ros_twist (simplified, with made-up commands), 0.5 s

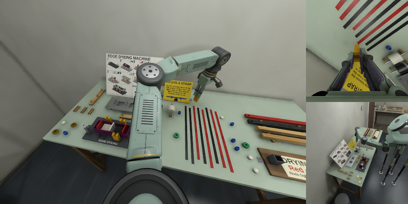R 716 -379 113, 10 5 -99, -49 87 -1, 15. Base. Camera 237 -12 552, 71 -11 -70, -15 -99 0

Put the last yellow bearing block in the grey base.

twist: {linear: {x: -0.060, y: 0.227, z: 0.032}, angular: {x: -0.01, y: -0.01, z: 0.25}}
gripper: {position: 0.000}
cmd_vel: {linear: {x: 0.000, y: 0.000}, angular: {z: 0.000}}
